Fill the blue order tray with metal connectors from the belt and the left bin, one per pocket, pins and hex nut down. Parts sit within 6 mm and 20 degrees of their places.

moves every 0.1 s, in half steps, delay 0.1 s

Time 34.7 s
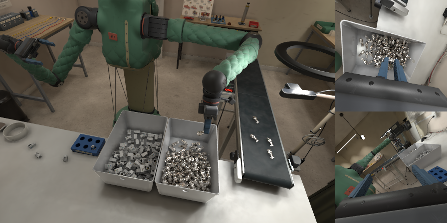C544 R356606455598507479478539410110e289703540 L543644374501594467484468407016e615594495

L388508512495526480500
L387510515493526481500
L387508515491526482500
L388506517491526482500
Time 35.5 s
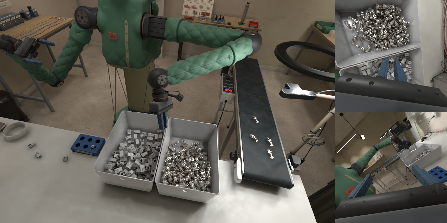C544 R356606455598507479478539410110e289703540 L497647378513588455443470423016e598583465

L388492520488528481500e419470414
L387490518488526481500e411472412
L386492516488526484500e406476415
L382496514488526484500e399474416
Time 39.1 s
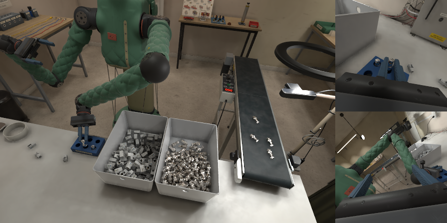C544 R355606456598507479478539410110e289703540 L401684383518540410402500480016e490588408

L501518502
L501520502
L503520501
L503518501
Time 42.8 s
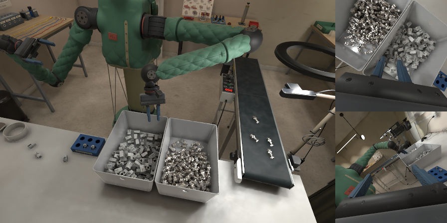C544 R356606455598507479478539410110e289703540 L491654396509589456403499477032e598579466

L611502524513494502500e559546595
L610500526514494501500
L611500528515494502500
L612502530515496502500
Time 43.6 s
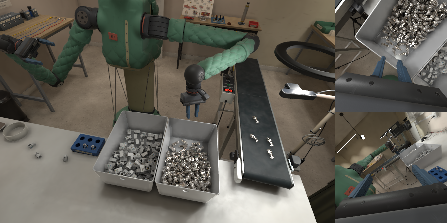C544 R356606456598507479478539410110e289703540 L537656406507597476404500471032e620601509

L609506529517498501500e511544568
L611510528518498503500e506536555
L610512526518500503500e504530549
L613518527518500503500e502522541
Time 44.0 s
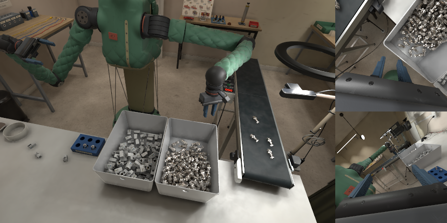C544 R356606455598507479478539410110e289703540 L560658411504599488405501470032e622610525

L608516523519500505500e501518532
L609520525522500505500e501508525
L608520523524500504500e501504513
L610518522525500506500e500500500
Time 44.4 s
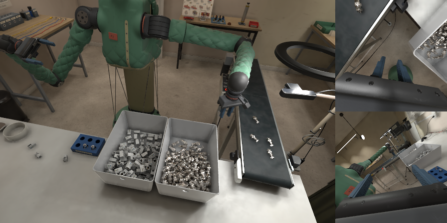C544 R356606455598507479478539410110e289703540 L583662416500600502404501471032e623615534

L609514520526500508500e500494493
L610512522529500508500e501488486
L610510522529498508500e501480478
L610510522529498508500e500478469
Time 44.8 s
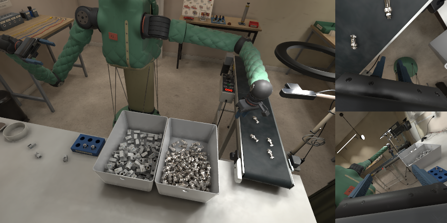C544 R356606455598507479478539410110e289703540 L606666420494598521404500471032e623615535

L604508521529498508500e499474461
L594510520529500508500e498464452
L584512519526500508500e498462447
L562516513519500505500
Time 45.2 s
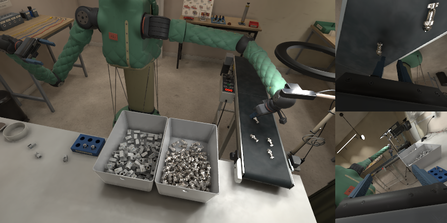C544 R356606455598507479478539410110e289703540 L627669424487591540405499470032e623610529

L547518511514500503500
L528516507508500502500
L512514504
L502508503
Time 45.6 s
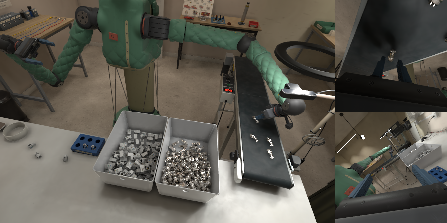C544 R356606455598507479478539410110e289703540 L636673426484586548405499469032e622607523

hold
hold
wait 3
L497494502
L494494501
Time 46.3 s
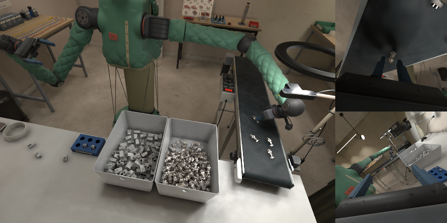C544 R356606455598507479478539410110e289703540 L636674426484586548405499469032e622606523

hold
hold
hold
L499506503
L499516503499502498500
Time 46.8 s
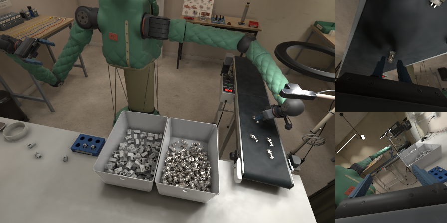C544 R356606455598507479478539410110e289703540 L635674426484586548405499469032e622606523

L498522501
L498522501
L498518501500500500500
L499510503
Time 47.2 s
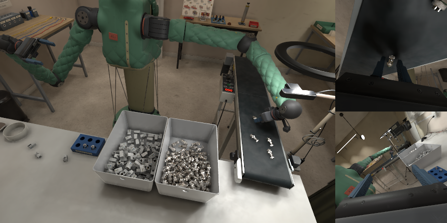C544 R356606455598507479478539410110e289703540 L635679426485586548405500470032e622606522

hold
L499498503
L498496501500500500468
hold
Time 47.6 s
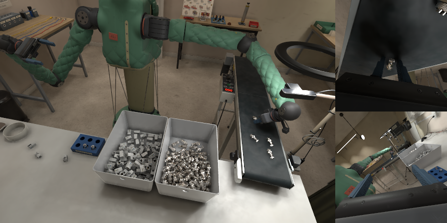C544 R356606455598507479478539410110e289703540 L636681426485586548405500470032e622606521

hold
hold
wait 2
L495482503
L489468502497500499500
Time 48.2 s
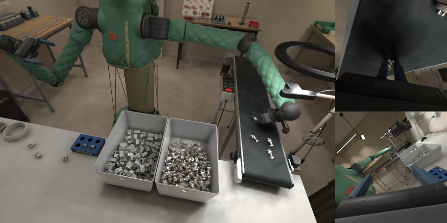C544 R356606455598507479478539410110e289703540 L635681426485586548405500470017e622606521

L473456498492500495500
L452452494487500494500
L424456488481502493500
L405462483476502491500
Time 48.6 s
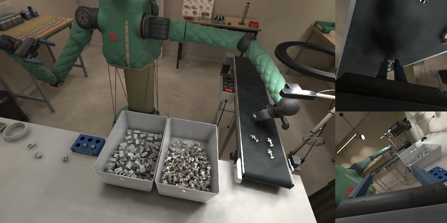C544 R356606455598507479478539410110e289703540 L631674425487589544405501470017e623607525

L392470482473502491500e501514525
L388476482471502492500e501514521
L385478481471502492500e500510512
L384478482473502491500e500506504
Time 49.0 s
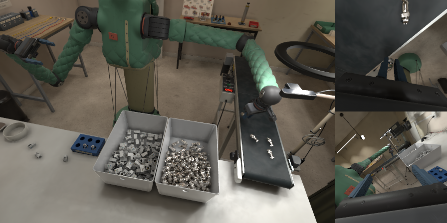C544 R356606455598507479478539410110e289703540 L610668421495596527404503472017e623609532

L385472481474502492500
L385470484474502492500
L389466484475502494500
L385462484478502495500e498494471
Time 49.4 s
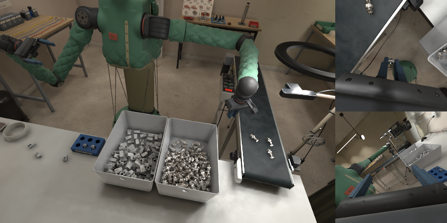C544 R356606455598507479478539410110e289703540 L587663417501600509404504473017e623610533

L388460482481502495500
L388462482481500495500
L385466481481502495500
L387468480480502498500
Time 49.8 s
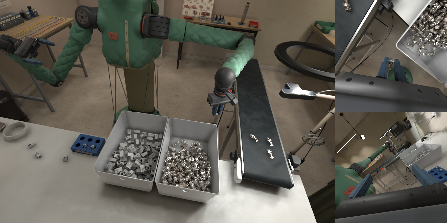C544 R356606455598507479478539410110e290703540 L564656413506600494404504473017e622607526

L384472480482502497500
L386478478482502497500
L382482476482504497500
L385484477483504499500
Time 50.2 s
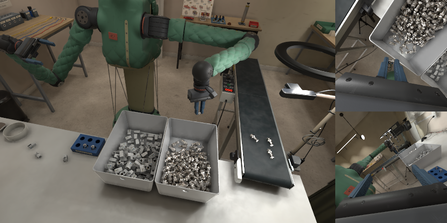C544 R356606455598507479478539410110e290703540 L540651408508598481404503474017e620601512

L380486477483504499500
L380488477485504498500e460456393
L380488477485506498500e454452390
L383486478483506499500e445454391
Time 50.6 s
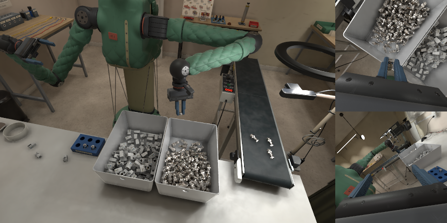C544 R356606455598507479478539410110e289703540 L517649403509595470403502476017e614593493

L381488482483504499500e435456387
L382490481483504499500e428458387
L381490482483504499500e418460386
L379490483483506499500e413462389
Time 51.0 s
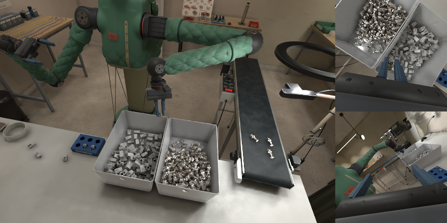C544 R356606455598507479478539410110e289703540 L493647398510590458402501479017e602584471

L380492484483504499500e405470392
L383492485483504499500e402472398
L380496484480504498500e390478396
L381498486480504498500e384482402
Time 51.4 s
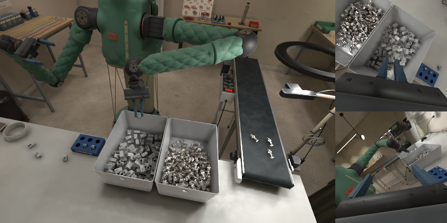C544 R356606455598507479478539410110e289703540 L468646394509585448402500482017e584577449

L382504488480502498500e377488407
L385510488479502496500e373496411
L383518489476502496500e363506415
L385522488476500496500e360514421
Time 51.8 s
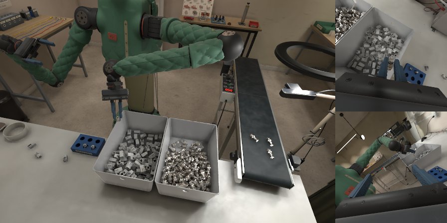C544 R356606455598507479478539410110e289703540 L444648390510577436401499483017e561574431

L390528493476500496500e362518432
L392532491474500495500e355522439
L397538493474498495500e353530447
L400544493475498494500e353538456
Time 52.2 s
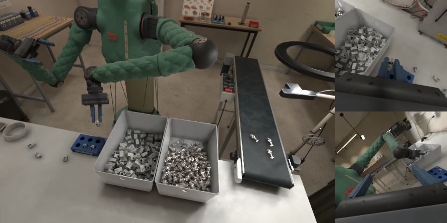C544 R355606455598507479478539410110e289703540 L421654388513564424401500483017e532576416

L400552493475498494500e353546463
L407560494475498494500e357546473
L424562495478498495500e360518485
L440562497482500497500e376514494
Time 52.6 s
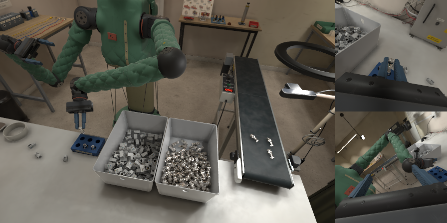C544 R355606455598507479478539410110e289703540 L400665386517550415402502481017e502583409

L460554499489500497500
L477550500494500499500
L490536499497500499500
L497524499
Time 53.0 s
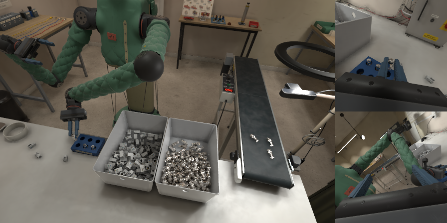C544 R355606456598507479478539410110e289703540 L390677385519541411402502480017e484588408

L501510502
hold
hold
hold
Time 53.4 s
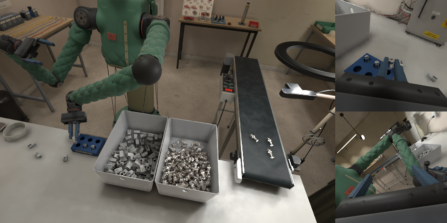C544 R355606456598507479478539410110e289703540 L390681385518540410402502481017e482590408

hold
hold
L504498500
L506498501
L506498501
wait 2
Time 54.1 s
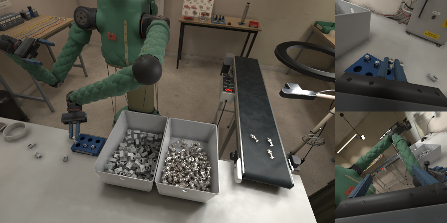C544 R355606456598507479478539410110e289703540 L390681385518540410402502481017e483590408

hold
L501506502
L501518502
L501524502500498500500e486520499
L501522502
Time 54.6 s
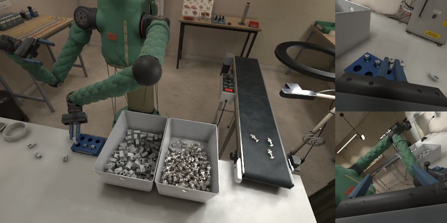C544 R355606456598507479478539410110e289703540 L390683385519541411402502481017e483592408

L502520503
L504522502
L503520501
L501520502
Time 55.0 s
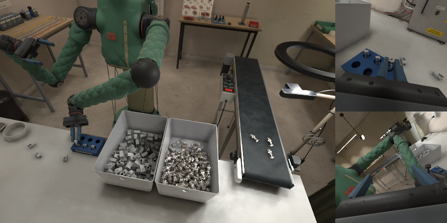C544 R355606456598507479478539410110e289703540 L390688385519541411402502480017e481595408

L501516502
L501512502
L503506501
hold
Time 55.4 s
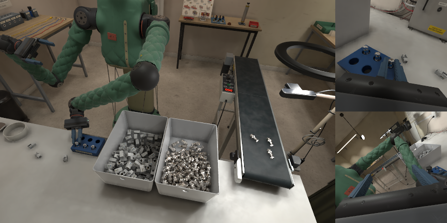C544 R355606455598507479478539410110e289703540 L390692385519541411402502480017e480598408

hold
hold
L501498502500500500515
hold
hold
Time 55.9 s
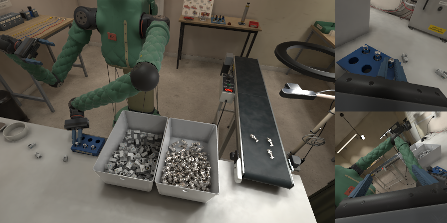C544 R355606456598507479478539410110e289703540 L390692385519541411402502480017e480598408

hold
L502494503
L502480503501500502500
L500462507502498503500e504480500
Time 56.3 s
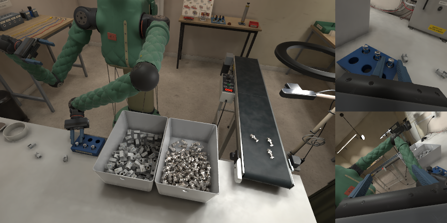C544 R355606455598507479478539410110e289703540 L390692385519541411402502480032e480598408

L497444518504494507500
L489434532509488511500e498476501
L484436547517482516500e488466503
L482442558521478520500e483468503
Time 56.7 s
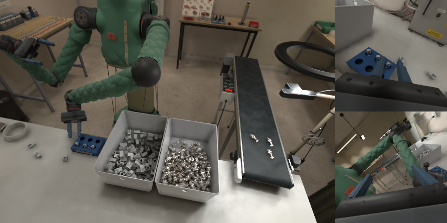C544 R355606456598507479478539410110e289703540 L388681390522546414403498475032e482593408

L481446568525474525500e500490500
L484456573527472528500e511520498
L489462570526474531500
L491464566527476533500
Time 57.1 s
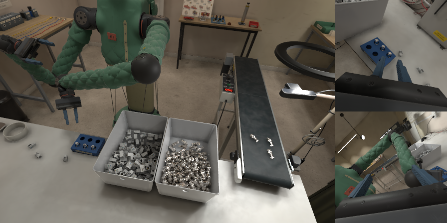C544 R355606456598507479478539410110e289703540 L384671403526565428411487456032e482590408

L497466560528478534500
L504466556530480533500
L517460546531484535500
L529456536533488534500
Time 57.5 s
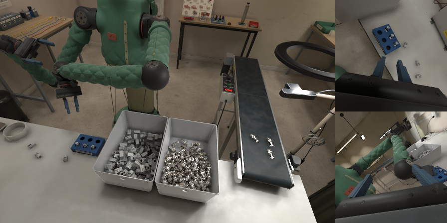C544 R355606456598507479478539410110e289703540 L384664415518582446423478440032e490597407

L545454519535492535500e615524512
L557452505537496534500
L574450490537498534500e651544532
L586452480536502532500e658552544
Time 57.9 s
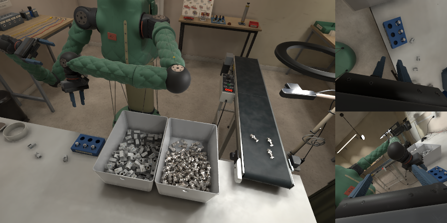C544 R355606456598507479478539410110e289703540 L393655419499595469432476431032e513601410

L603460469536506532500e668546559
L614464463533508531500e673532572
L623478460527508533500e668534587
L628488459520508532500e661534598
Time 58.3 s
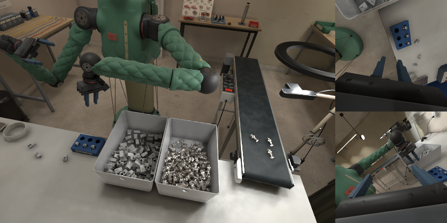C544 R356606455598507479478539410110e289703540 L414647412476597493434478428032e547609421

L630504463514508531500e646530605
L630514467508506528500e632522609
L634522470501506525500e625514616
L631524473497506523500e611506615
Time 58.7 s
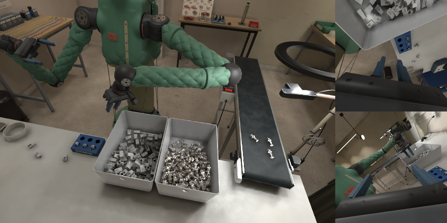C544 R356606456598507479478539410110e289703540 L440649405456590502436470429032e579614443

L632524478494506518500e593496610
L634524481494506513500
L634516486493506507500
L635510487491504501500
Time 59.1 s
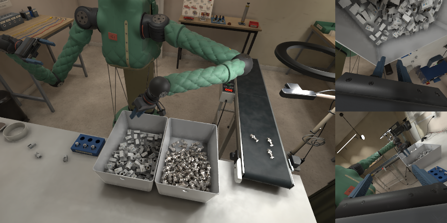C544 R356606456598507479478539410110e289703540 L468654400446584501437460434032e600613467

L639500490490504495500
L642492490491504489500
L639484492493504485500
L644482494495504480500
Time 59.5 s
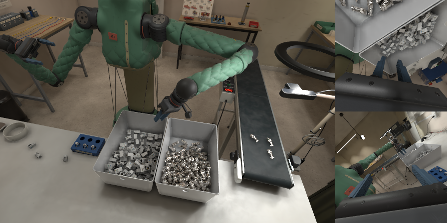C544 R356606456598507479478539410110e289703540 L497654397449586497433459438032e612606487

L643480497495506477500
L645478495496508474500
L643480497498510471500
L648484496500514469500
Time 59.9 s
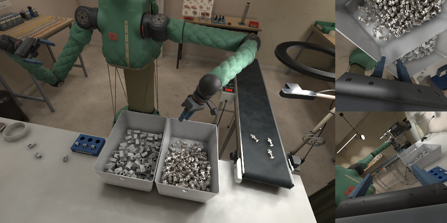C544 R356606455598507479478539410110e289703540 L526651396463593496425468443032e617600501

L646492497503516470500
L642504495508520471500
L641522493517524473500
L637542491522526475500
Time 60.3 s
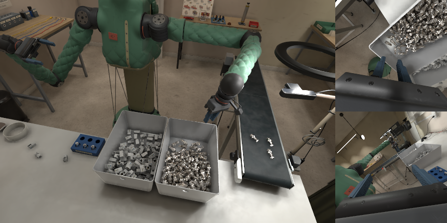C544 R356606456598507479478539410110e289703540 L556650395482598503413485452032e619596508

L628560487530526479500
L619566483533526485500
Re501500494 L616570476537524487500e474536422
L615566469536522490500
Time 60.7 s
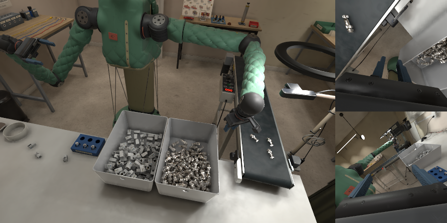C544 R356606455598507479478539410110e289703540 L583663392496597525405504468032e618600502

L620552459532520495500
L618536451528516499500
L615512446519512505500
L609496440512510509500
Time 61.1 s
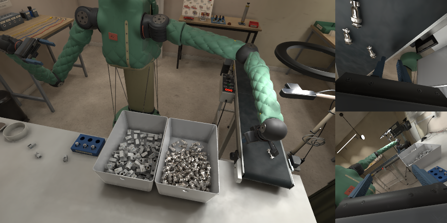C544 R356606455598507479478539410110e289703540 L607673384500589545402510481032e612606487

L599488444506508510500
L585486448504506510500
L566490459500504507500
L550496467499502506500
